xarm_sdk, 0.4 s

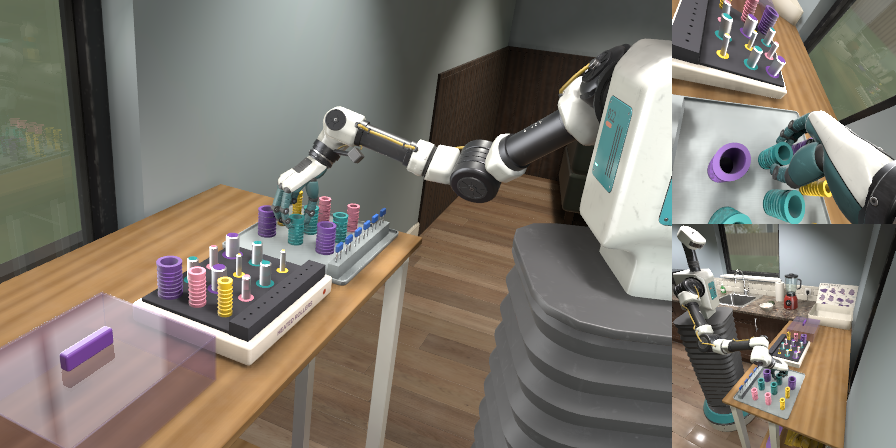R 537 -441 59, 1 0 -100, 83 56 0, 30, tips 15 23 125, 24 68 126, 7 69 126, -10 40 66, -22 39 60. Base. Camera 352 794 601, 7 -91 -40, -99 -11 7
arm.set_servo_cartesian([537.2, -440.5, 59.0, 179.8, 0.3, 124.2])
arm.set_gripper_position(269)
arm.move_thumb(14.9, 23.3, 124.9)
arm.move_index(23.7, 68.3, 126.1)
arm.move_middle(6.7, 69.1, 125.5)
arm.move_ring(-10.1, 40.3, 65.9)
arm.move_little(-21.6, 39.4, 59.6)
base.move(0.0, 0.0, 0.0)

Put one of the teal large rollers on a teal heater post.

arm.set_servo_cartesian([537.4, -440.3, 59.2, 179.8, 0.3, 124.2])
arm.set_gripper_position(121)
arm.move_thumb(15.9, 34.1, 122.9)
arm.move_index(23.7, 62.2, 125.0)
arm.move_middle(5.7, 65.8, 124.5)
arm.move_ring(-10.1, 40.3, 62.9)
arm.move_little(-20.6, 39.4, 56.6)
base.move(0.0, 0.1, 0.0)
